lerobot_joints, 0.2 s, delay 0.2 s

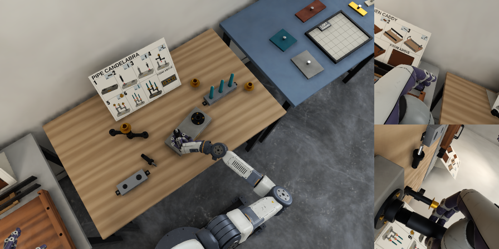R joints -19 54 7 110 120 -28 -152, 527 -347 132, 97 0 -24, 0 100 -2, 19, tips 15 30 124, 23 64 125, 6 64 125, -10 43 56, -22 42 51. L joints 0 49 38 130 76 -76 67, 459 342 349, 39 -76 -52, -89 -45 0, 96, tips 15 12 123, 21 -106 124, 4 -106 125, -13 -107 122, -28 -104 102. Torso joints 727. Base. Camera 138 -144 1435, 30 -20 -93, -59 -81 -2
{"right_j1.pos": -18.8, "right_j2.pos": 54.0, "right_j3.pos": 7.1, "right_j4.pos": 110.0, "right_j5.pos": 120.1, "right_j6.pos": -27.6, "right_j7.pos": -152.4, "right_grip.pos": 20, "right_thumb_x.pos": 15.0, "right_thumb_y.pos": 29.6, "right_thumb_z.pos": 124.3, "right_index_x.pos": 23.5, "right_index_y.pos": 63.9, "right_index_z.pos": 125.3, "right_middle_x.pos": 6.0, "right_middle_y.pos": 63.8, "right_middle_z.pos": 125.3, "right_ring_x.pos": -10.5, "right_ring_y.pos": 43.0, "right_ring_z.pos": 55.7, "right_little_x.pos": -22.0, "right_little_y.pos": 41.5, "right_little_z.pos": 50.8, "left_j1.pos": -0.4, "left_j2.pos": 49.0, "left_j3.pos": 38.4, "left_j4.pos": 130.4, "left_j5.pos": 76.2, "left_j6.pos": -76.0, "left_j7.pos": 66.5, "left_grip.pos": 100, "left_thumb_x.pos": 15.0, "left_thumb_y.pos": 12.0, "left_thumb_z.pos": 123.1, "left_index_x.pos": 21.1, "left_index_y.pos": -105.7, "left_index_z.pos": 124.2, "left_middle_x.pos": 4.0, "left_middle_y.pos": -106.2, "left_middle_z.pos": 125.3, "left_ring_x.pos": -12.6, "left_ring_y.pos": -106.9, "left_ring_z.pos": 121.5, "left_little_x.pos": -28.1, "left_little_y.pos": -104.4, "left_little_z.pos": 102.2, "t1.pos": 727.3, "forward.pos": 0.0, "left.pos": 0.0, "turn_left.pos": 0.0}

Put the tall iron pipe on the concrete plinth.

{"right_j1.pos": -18.4, "right_j2.pos": 52.7, "right_j3.pos": 6.8, "right_j4.pos": 109.1, "right_j5.pos": 120.0, "right_j6.pos": -28.3, "right_j7.pos": -153.5, "right_grip.pos": 5, "right_thumb_x.pos": 17.8, "right_thumb_y.pos": 62.7, "right_thumb_z.pos": 110.3, "right_index_x.pos": 21.0, "right_index_y.pos": 46.4, "right_index_z.pos": 118.6, "right_middle_x.pos": 5.0, "right_middle_y.pos": 48.8, "right_middle_z.pos": 118.6, "right_ring_x.pos": -10.7, "right_ring_y.pos": 43.4, "right_ring_z.pos": 55.5, "right_little_x.pos": -21.6, "right_little_y.pos": 41.5, "right_little_z.pos": 50.8, "left_j1.pos": -0.4, "left_j2.pos": 49.0, "left_j3.pos": 38.5, "left_j4.pos": 130.4, "left_j5.pos": 76.2, "left_j6.pos": -76.0, "left_j7.pos": 66.5, "left_grip.pos": 100, "left_thumb_x.pos": 15.0, "left_thumb_y.pos": 12.0, "left_thumb_z.pos": 123.1, "left_index_x.pos": 21.1, "left_index_y.pos": -105.6, "left_index_z.pos": 124.2, "left_middle_x.pos": 4.0, "left_middle_y.pos": -106.2, "left_middle_z.pos": 125.3, "left_ring_x.pos": -12.6, "left_ring_y.pos": -106.9, "left_ring_z.pos": 121.5, "left_little_x.pos": -28.2, "left_little_y.pos": -104.4, "left_little_z.pos": 102.2, "t1.pos": 727.4, "forward.pos": 0.0, "left.pos": 0.0, "turn_left.pos": 0.0}
